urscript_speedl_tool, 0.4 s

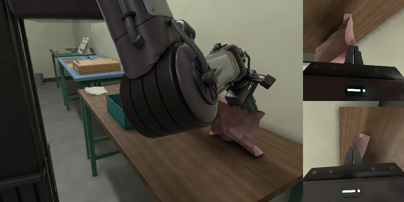R 319 237 606, 57 76 31, -56 63 -53, 2. L 226 235 772, 56 77 30, 14 -45 88, 2. Base. Camera 446, 0 33 94, 100 0 0

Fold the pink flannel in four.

speedl(in_tool([-0.020, 0.107, 0.018, -0.04, -0.03, 0.05]), a=5) # right
rq_move(253) # right
speedl(in_tool([0.076, -0.076, 0.019, 0.05, 0.05, 0.00]), a=5) # left
rq_move(255) # left
set_base([0.000, 0.000, 0.000])
